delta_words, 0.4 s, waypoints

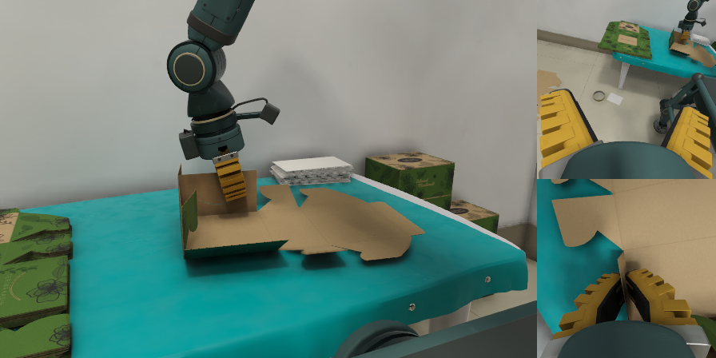R -56 210 671, 23 97 10, 21 5 -98, 0. L -140 32 -147, -34 39 85, 92 -5 39, 87. Camera 604, 0 28 96, 100 1 0

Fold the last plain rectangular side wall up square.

R left 5 away 3 cw 1 open 32 L right 0 open 1
